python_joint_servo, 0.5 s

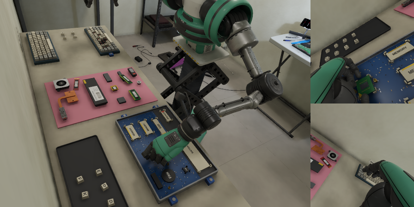R joints 109 41 -70 113 -109 99 -113, 490 -86 290, 0 0 -100, 100 0 0, 96, tips 15 -12 123, 21 106 124, 4 106 125, -13 107 122, -28 104 102. L joints 0 63 18 93 73 -62 -1, 488 504 22, -1 -17 -99, -100 -6 2, 23, tips 16 -20 107, 17 -73 108, 6 -44 73, -10 -40 63, -21 -39 58. Torso joints 216. Base. Camera 749 826 620, -41 -61 -67, -89 44 14
right.servo_j([1.894, 0.713, -1.223, 1.979, -1.895, 1.727, -1.964])
right.gripper.move(0.096)
right.move_thumb(0.015, -0.012, 0.123)
right.move_index(0.021, 0.106, 0.124)
right.move_middle(0.004, 0.106, 0.125)
right.move_ring(-0.013, 0.107, 0.122)
right.move_little(-0.028, 0.104, 0.102)
left.servo_j([-0.006, 1.092, 0.316, 1.615, 1.281, -1.084, -0.019])
left.gripper.move(0.023)
left.move_thumb(0.016, -0.020, 0.107)
left.move_index(0.017, -0.073, 0.108)
left.move_middle(0.006, -0.044, 0.073)
left.move_ring(-0.010, -0.040, 0.063)
left.move_little(-0.021, -0.039, 0.058)
torso.move(0.216)
base.move(0.000, 0.000, 0.000)

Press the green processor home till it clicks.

right.servo_j([1.894, 0.711, -1.223, 1.977, -1.896, 1.727, -1.964])
left.servo_j([-0.090, 1.113, 0.344, 1.734, 1.107, -1.050, 0.054])
left.gripper.move(0.012)
left.move_thumb(0.017, -0.026, 0.107)
left.move_index(0.018, -0.062, 0.108)
left.move_middle(0.006, -0.043, 0.074)
left.move_ring(-0.010, -0.040, 0.067)
left.move_little(-0.021, -0.039, 0.059)
